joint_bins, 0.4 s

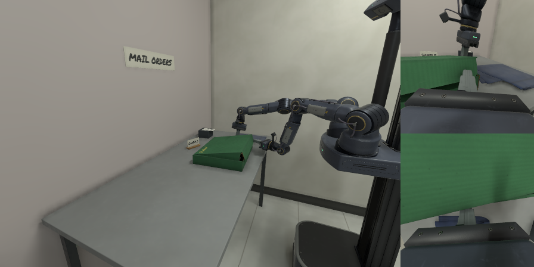R joints -2 91 -71 15 -123 -73 76, 734 -223 78, 14 7 -99, 99 5 15, 0. L joints -43 100 -18 77 20 -77 -4, 580 -174 86, 91 -41 5, -41 -91 -3, 0. Torso joints 584. Base. Camera 348 1212 520, 44 -86 -27, -89 -45 -2

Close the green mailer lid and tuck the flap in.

128 128 128 128 128 128 128 0 128 124 128 130 127 130 128 10 128 128 128 128
